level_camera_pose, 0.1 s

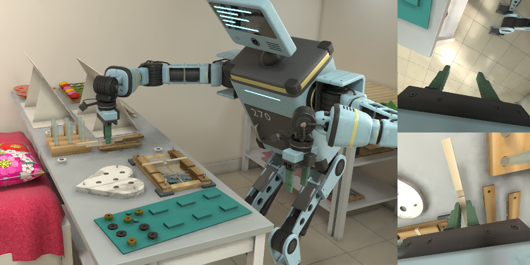R -323 651 1701, -1 100 1, -45 -1 89, 13. L 316 640 1328, 0 100 0, 75 0 66, 62. Base. Camera 727, 1 34 94, 100 -3 0
R419663675499600501455499589013 L579660582500600500575500566062 B500500500

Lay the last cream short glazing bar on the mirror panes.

R430660669500600501455499589000 L579660582500600500575500566061
